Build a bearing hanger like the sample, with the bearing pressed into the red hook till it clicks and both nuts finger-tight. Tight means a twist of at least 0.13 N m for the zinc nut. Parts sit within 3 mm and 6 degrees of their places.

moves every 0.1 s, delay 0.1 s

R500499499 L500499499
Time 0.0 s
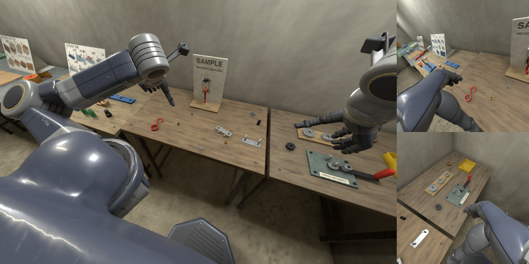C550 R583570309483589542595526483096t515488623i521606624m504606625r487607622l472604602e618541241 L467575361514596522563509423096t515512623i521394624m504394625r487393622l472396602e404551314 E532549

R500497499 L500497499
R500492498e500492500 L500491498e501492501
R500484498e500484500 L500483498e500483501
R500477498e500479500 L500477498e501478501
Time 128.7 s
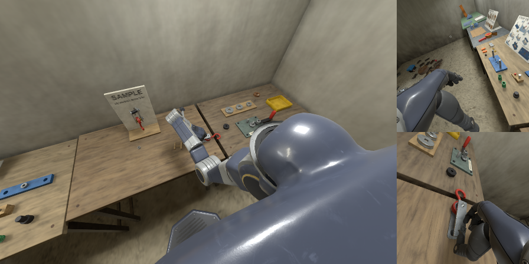C553 R500671366499600500599501512014t517526606i517567608m507543574r490541563l478539558e514627296 L359574222479597516582508557096t515512623i521394624m504394625r487393622l472396602e403544155 E464553

R502500501501448500500r500500502
R501501501501448500500
R501500500500448500500
R501500500500448500500
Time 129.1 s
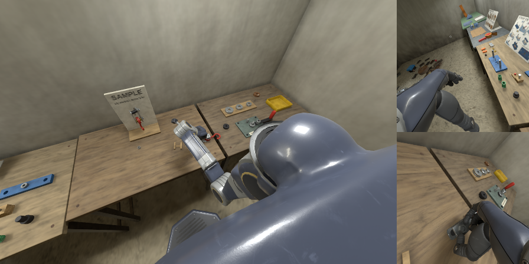C553 R500671366500600500560500580014t517526606i517567608m507543574r490541565l479539559e529633281 L359574223479597516582508557096t515512623i521394624m504394625r487393622l472396602e402544155 E464553

R502500501501452501500
R502500502501456501500
R502500502501458501500
R502500502500458501500
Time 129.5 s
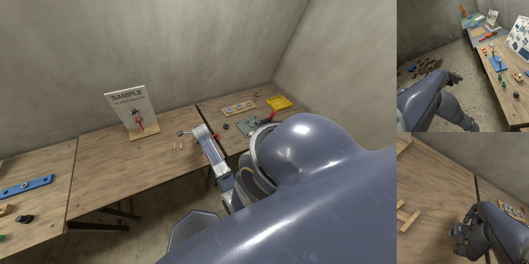C553 R499671367500600500489500599014t517526606i517567608m507543574r490541566l479539559e536634271 L358574223479597516582508557096t515512623i521394624m504394625r487393622l472396602e402544155 E464553

R501500501500458501500
R500500501500456500500
R500500501500452500500
R501500501500449501500
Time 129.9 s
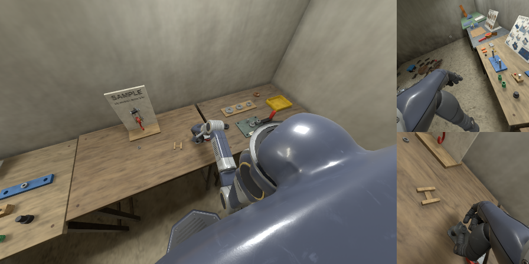C553 R499671367500600500431500572014t517526606i517567608m507543574r490541566l479539559e534634276 L358574223479597516582508557096t515512623i521394624m504394625r487393622l472396602e402544155 E464553

R501500500500448501500
R500499499500447500500
R500499499500447500500
R500499499500447500500
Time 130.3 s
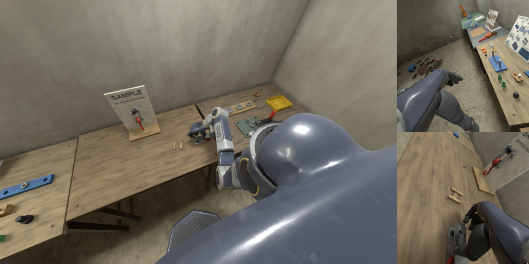C553 R499671367500600501400500502014t517526606i517567608m507543574r490541566l479539559e531630295 L358574223479597516582508557096t515512623i521394624m504394625r487393622l472396602e402544155 E464553

R501499499500448500500
R501499498500448499500
R501499498500448499500
R501499498500448500500
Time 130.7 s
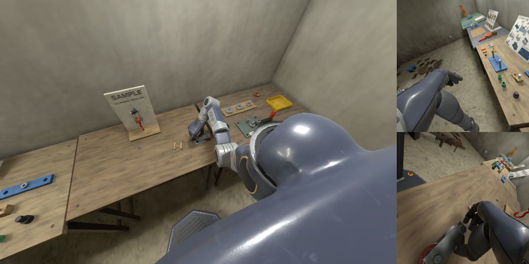C553 R499671366500600501429500429014t517526606i517567608m507543574r490541566l479539559e530620314 L359574222479597516582508557096t515512623i521394624m504394625r487393622l472396602e402544154 E464553

R501499498500448500500
R501499499500464500500
R501499500500485500500
hold
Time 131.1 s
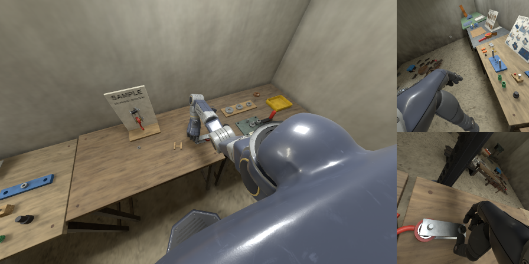C553 R499671366500600500492500400014t517526606i517567608m507543574r490541566l479539559e526611325 L359574222479597516582508557096t515512623i521394624m504394625r487393622l472396602e403544154 E464553

R501500499
Rt500502500i500498500
R500500499500499500500t500505500i500495500
R500500499500498500500i501494500
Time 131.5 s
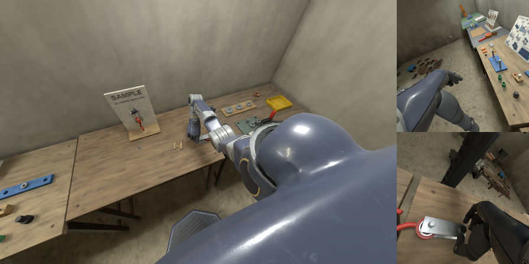C553 R499671366500600500495500400014t517527606i517567608m507543574r490541566l479539559e525611325 L359574222479597516582508557096t515512623i521394624m504394625r487393622l472396602e402544154 E464553

R501499500500497500500i501494500
R501499500500496500500t500497500i501494500
R501500499500496500500i501494500
R501500499500496500500t500500499i500498498m500500499
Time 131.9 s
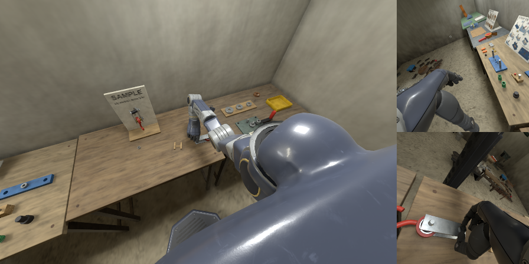C553 R499671366500600500500500400007t517530607i518560609m507543574r490541566l479539559e525610325 L359574222479597516582508557096t515512623i521394624m504394625r487393622l472396602e403544154 E464553

R501500499500496500500t500504498i500498497m500500497r500500498l500500498
R502500500500497500500r500500497
R502499500500497500500t500504499i500497499m500500497r500500497l501500497
R501499499500496500500i501496499m500500497r500500497
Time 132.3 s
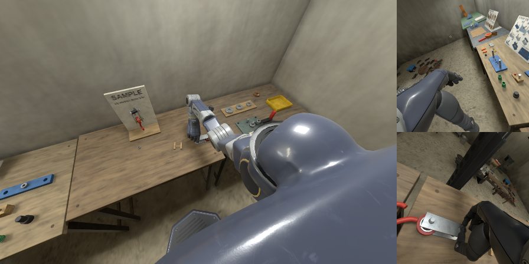C553 R499671366500600500505500400006t517530606i518559607m507543572r490541564l479539558e524610326 L359574222479597516582508557096t515512623i521394624m504394625r487393622l472396602e403544154 E464553

R501499499500496500500t500502499m500500497r500500497l501500498
R501500499500497501500m500500497r500500497l500500498
R501500499500513501500
R501500500500535500500m500500497r500501498l500501498
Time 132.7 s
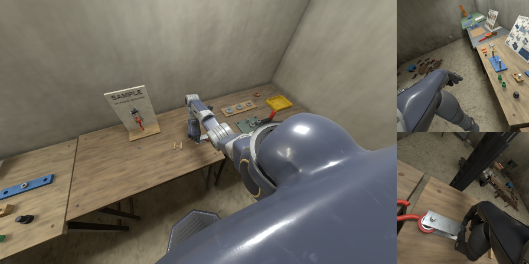C553 R499671366500600500511500401005t518532606i519559608m507543568r490540560l479539555e524610326 L359574222479597516582508557096t515512623i521394624m504394625r487393622l472396602e403544154 E464553

R501500500500547500500
R501500500500550500500
R501500500500550500500m500501499r500501499l500501499
R501500500500550500500
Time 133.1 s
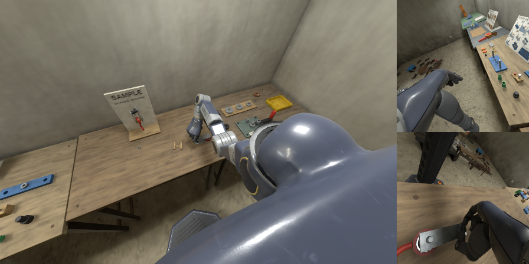C553 R499671366500600500458500409005t517532606i519559608m507543566r490541559l479540553e529616319 L359574222479597516582508557096t515512623i521394624m504394625r487393622l472396602e403544154 E464553

R502500500500550501500
R502501500500551501500
R502501500500551500500
R502501500500550500500
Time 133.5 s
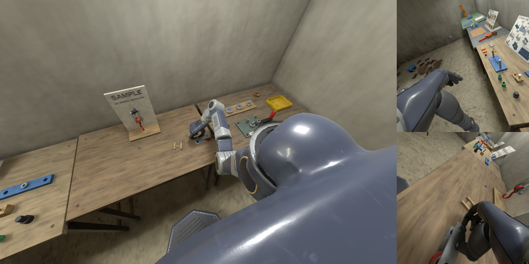C553 R499671367499600500404499473005t517532606i519560608m507544565r490542558l478541552e531627303 L359574222479597516582508557096t515512623i521394624m504394625r487393622l472396602e403544154 E464553

R502501500500550500500
R502501499500550499500
R502501499500549499500
R502501499500547500500
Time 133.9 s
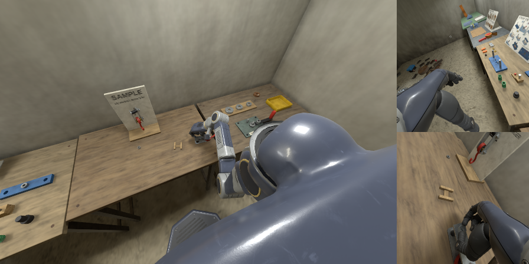C553 R499671367500600499412500548005t517532606i519560608m507544565r490542558l478541552e532633283 L358574223479597516582508557096t515512623i521394624m504394625r487393622l472396602e402544155 E464553

R502501499501545500500
R502501499501543500500
R501501499500542500500
R501501499500541500500
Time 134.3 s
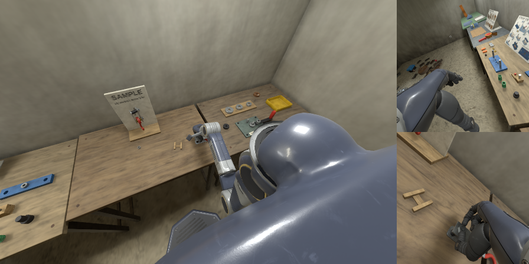C553 R500671367499600500464500593005t518532606i519560608m507544565r490542558l478541552e536634272 L358574223479597516582508557096t515512623i521394624m504394625r487393622l472396602e402544155 E464553

R501501499500542500500
R501501499500545500500
R500501499499548500500
R500501499499550500500
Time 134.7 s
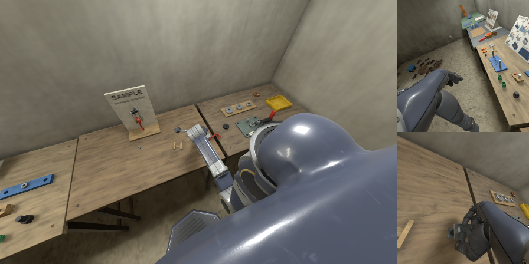C553 R500671367499600500520500598005t518532606i519560608m507544565r490542558l478541552e534634275 L358574223479597516582508557096t515512623i521394624m504394625r487393622l472396602e402544155 E464553

R500501499499551500500
R500501499499551500500
R500501499499550500500
R500501499499550500500
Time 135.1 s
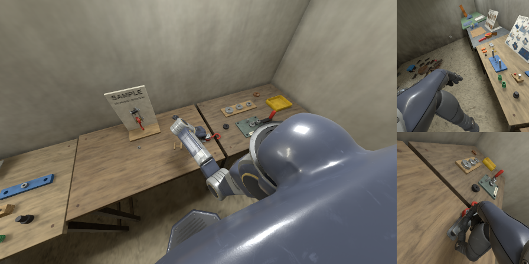C553 R500671367499600501582500557005t517532606i519560608m507544565r490542558l478541552e522631289 L358574223479597516582508557096t515512623i521394624m504394625r487393622l472396602e402544155 E464553

R500501499499551501500
R499501499499551501500
R499501499498550501500
R499500499498535501500
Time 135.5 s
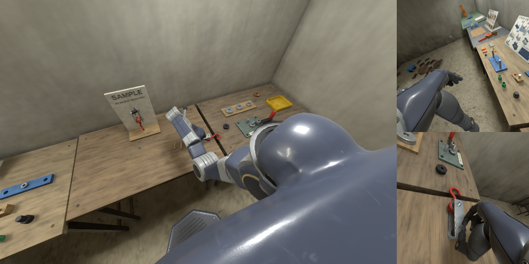C553 R500671366500600502599500484005t517532606i519560608m507544565r490542558l478541552e508621303 L359574223479597516582508557096t515512623i521394624m504394625r487393622l472396602e403544155 E464553

R500500499499514501500
hold
hold
Rt500501500
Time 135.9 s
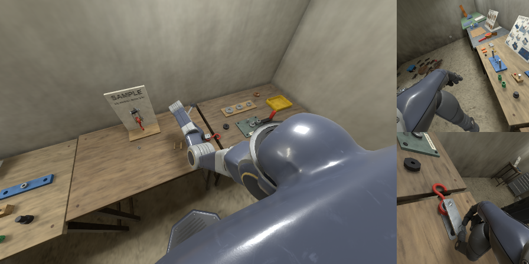C553 R499671366500600500584500446005t518532606i519560608m507544565r490542558l478541552e504616308 L359574222479597516582508557096t515512623i521394624m504394625r487393622l472396602e403544154 E464553

Rt500501500i500498499
Rt500499500i500501500
Rt500498500i500502500
Rt500496500i500503500
R501500500t499495500i499504500
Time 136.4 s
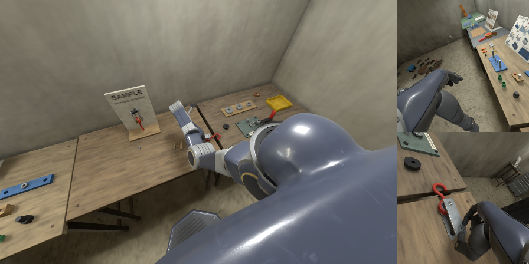C553 R499671365499600500584500446008t518530606i519561608m507544565r490542558l478541552e504616309 L359574222479597516582508557096t515512623i521394624m504394625r487393622l472396602e403544154 E464553

Ri499506500m500499503r500500502l500500502
Rm500500506r500499504l500500503
Rm500500506l500500503
R502500500500484500500m500500505r500500504l501498503
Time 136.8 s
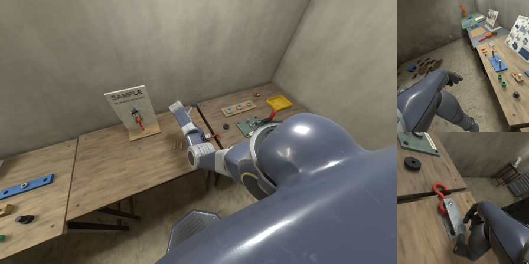C553 R499671366500600500584500446015t517526606i518567608m507544569r490541561l478541555e504616309 L359574222479597516582508557096t515512623i521394624m504394625r487393622l472396602e403544154 E464553

R503500500500463500500m500500504l501498503
R502500499500451500500r500500502l500499503
R502499499501448500500r500500502l500500502
R502500500501447500500
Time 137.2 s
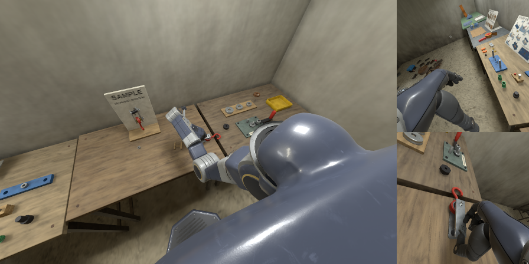C553 R500671366500600500600500500015t517526606i518568608m507544574r490541564l479539558e510623300 L359574222479597516582508557096t515512623i521394624m504394625r487393622l472396602e403544154 E464553

R502500501500447500500r500499501
R502500501500448500500r500499501
R502501501500448500500
R501501500500448500500
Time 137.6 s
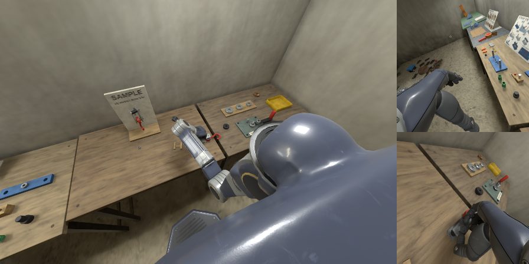C553 R500671366500600499569501572015t517526606i518568608m507544574r490540566l479539559e525632285 L359574223479597516582508557096t515512623i521394624m504394625r487393622l472396602e403544155 E464553

R501500501501448501500
R501499501501451501500
R502500501501456501500
R502500502500458501500
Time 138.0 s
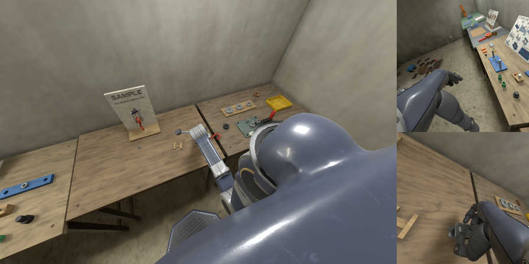C553 R499671366500600500499500600015t517526606i518568608m507544574r490540566l479539559e535634273 L358574223479597516582508557096t515512623i521394624m504394625r487393622l472396602e402544155 E464553

R502500502500458501500
R501500502501458501500
R501501501501457500500
R501500501500454500500
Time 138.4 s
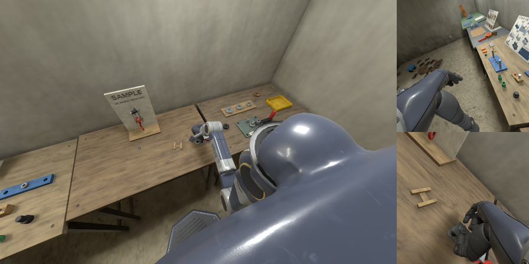C553 R499671367500600500439500579015t517526606i518568608m507544574r490540566l479539559e535634273 L358574223479597516582508557096t515512623i521394624m504394625r487393622l472396602e402544155 E464553

R501499500500451500500
R500499500500449501500
R500500500500448501500
R500500500500447500500
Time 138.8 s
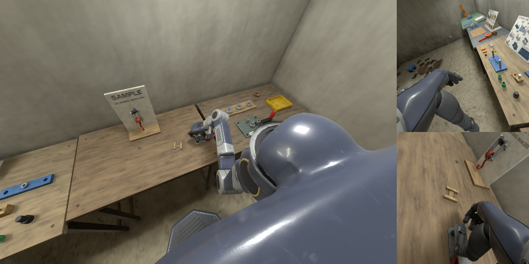C553 R499671367499600501401499516015t517526606i518568608m507544574r490540566l479539559e531632289 L358574223479597516582508557096t515512623i521394624m504394625r487393622l472396602e402544155 E464553

R500499499500447499500
R501499498500447499500
R501499498500448500500
R501499499500448500500
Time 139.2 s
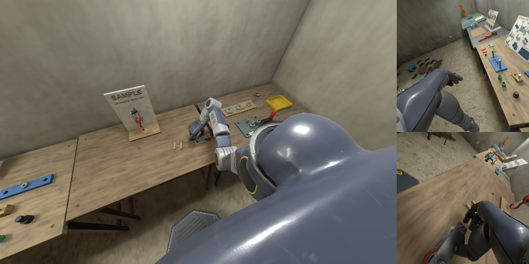C553 R498671367500600501415500448015t517526606i518568608m507544574r490540566l479539559e530624309 L358574223479597516582508557096t515512623i521394624m504394625r487393622l472396602e402544154 E464553

R501499499500448500500
R501499498500448500500
R501499498500460500500
R500499499500481500500
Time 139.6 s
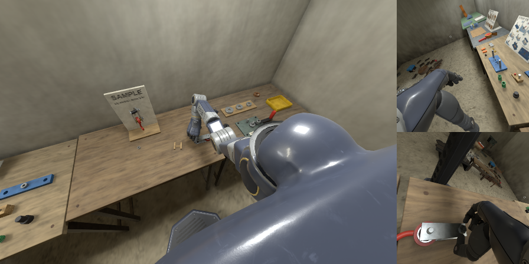C553 R499671366500600500486500401015t517526606i518568608m507544574r490540566l479539559e527613323 L359574222479597516582508557096t515512623i521394624m504394625r487393622l472396602e403544154 E464553

hold
hold
hold
R501500500500499500500t500505501i500494500
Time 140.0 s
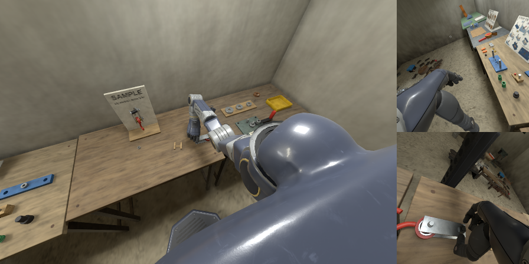C553 R499671366500600500495500400015t517526606i518568608m507544574r490540566l479539559e525611325 L359574222479597516582508557096t515512623i521394624m504394625r487393622l472396602e403544154 E464553

R501500499500497500500
R501500499500496500500i501494499
R501500499500496500500i501494500
Rt501501500i501495500
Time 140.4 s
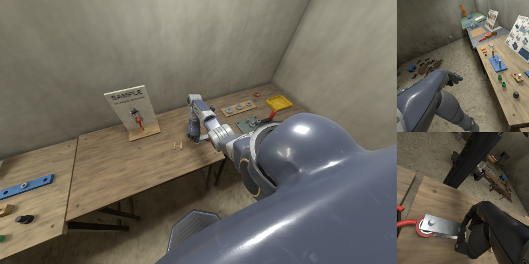C553 R499671366500600500500500400007t517531607i518561608m507544574r490540566l479539559e525610325 L359574222479597516582508557096t515512623i521394624m504394625r487393622l472396602e403544154 E464553

R502500499500503500500t500498499i500499499
R501500500500523500500t500501498i500498497m500500499r500500499l500500499
R501500501500543500500t500502498m500500497r500500497l500500497
R501500501500551501500t501504499i501496499
